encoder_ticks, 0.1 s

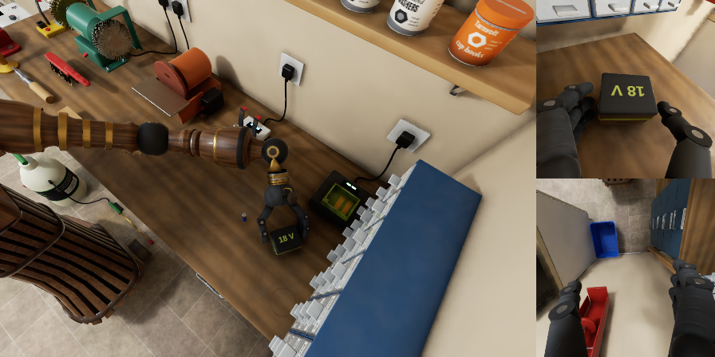R joints 109 -22 8 8 -116 -65, 666 30 360, 0 0 -100, 0 100 0, 126, tips 0 -75 145, 23 74 147, 0 74 147, -23 74 147. L joints 37 49 52 90 -78 25, 676 557 53, 62 -54 -56, -61 -79 9, 92, tips 0 56 145, 23 -53 147, 0 -54 147, -23 -54 147. Torso joints 719. Camera 731 338 751, -25 41 -88, 78 62 7
3293,1794,2143,2140,726,1306,126,0,-75,145,23,74,147,0,74,147,-23,74,147,2465,2602,2637,3070,1165,2332,92,0,56,145,23,-53,147,0,-54,147,-23,-54,147,719

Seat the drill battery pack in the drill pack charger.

3297,1794,2134,2142,730,1306,126,0,-75,145,23,74,147,0,74,147,-23,74,147,2421,2647,2723,3092,1189,2419,92,0,56,145,23,-54,147,0,-54,147,-23,-55,147,719
